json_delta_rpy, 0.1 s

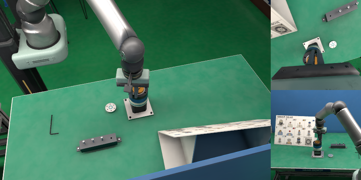R 389 -468 146, 0 0 -100, -96 29 0, 7. Camera 291 -962 827, 13 60 -79, 97 -23 -2

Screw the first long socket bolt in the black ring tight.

{"arm": {"position": {"x": -1.5, "y": 1.1, "z": 0.0}, "rotation": {"roll": 0.0, "pitch": 0.0, "yaw": -12.6}, "grip": 0.00}}
